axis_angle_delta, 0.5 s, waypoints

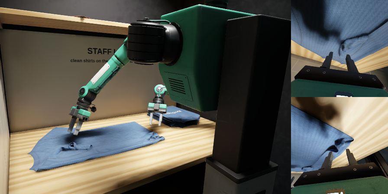R 500 -44 87, -38 32 -87, -65 -76 0, 44. L 542 420 90, -20 42 -89, -90 -43 0, 44. Base. Camera -488 525 493, 87 -44 -21, -44 -90 4

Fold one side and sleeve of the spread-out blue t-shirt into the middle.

right position: -0.7 0.0 0.0; rotation: -0.34 -0.27 -0.90 21.4; gripper: 4.0
left position: -1.0 0.4 -0.3; rotation: -0.47 -0.15 -0.87 18.4; gripper: 4.0
